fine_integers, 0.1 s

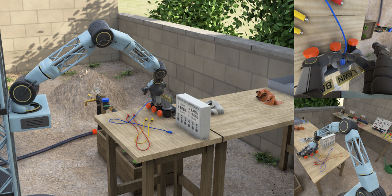R 850 176 86, 5 46 -89, -7 89 46, 2, tips 0 -14 157, 30 95 176, 0 11 160, -30 106 172. Camera 84 -1986 883, 30 90 -32, 95 -32 0
85028,17588,8573,-794,29894,7262,169,0,-1424,15726,3034,9536,17585,0,1075,15966,-3034,10571,17179

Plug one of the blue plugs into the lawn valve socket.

85093,17553,8707,-804,29898,7257,0,0,-887,15458,3034,9496,17603,0,232,15478,-3034,10910,16979
